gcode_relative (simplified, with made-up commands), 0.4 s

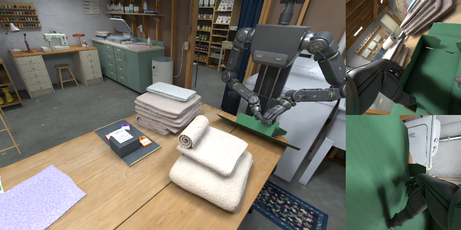R 271 90 10, 65 -4 -76, 7 100 1, 61, tips 10 -11 103, 12 89 104, 5 37 62, -8 34 55, -18 33 50. L 349 163 130, 23 2 -97, -85 49 -19, 62, tips 13 -2 105, 19 -77 106, 3 -76 105, -10 -77 102, -23 -78 90. Base. Camera 1342 330 654, -63 -59 -51, -70 71 3

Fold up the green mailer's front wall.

T1 G91 G1 X0.0 Y0.0 Z0.0 A0.0 B0.0 C0.0 S58.0
T1 M100 (thumb) -2.9 0.1 -0.7
T2 G91 G1 X-47.7 Y5.9 Z9.7 A5.5 B-5.2 C-9.8 S57.4
T2 M100 (index) -0.9 0.8 0.0
